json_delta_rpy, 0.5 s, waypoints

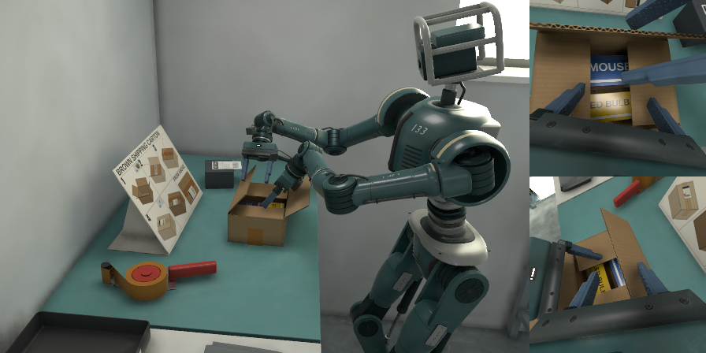R 527 -212 161, 19 66 -73, 94 -34 -5, 67. L 473 -183 110, 51 -25 -82, -43 -90 1, 110. Base. Camera 641 1220 816, -9 -91 -41, -100 9 3

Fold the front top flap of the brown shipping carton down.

{"right": {"position": {"x": -9.7, "y": -6.5, "z": -45.2}, "rotation": {"roll": 2.6, "pitch": 4.4, "yaw": -4.0}, "grip": 0.58}, "left": {"position": {"x": -1.3, "y": 10.3, "z": 15.7}, "rotation": {"roll": 0.4, "pitch": 0.2, "yaw": -2.3}}, "base": {"forward": 0.0, "left": 0.1, "turn_left": 0.0}}
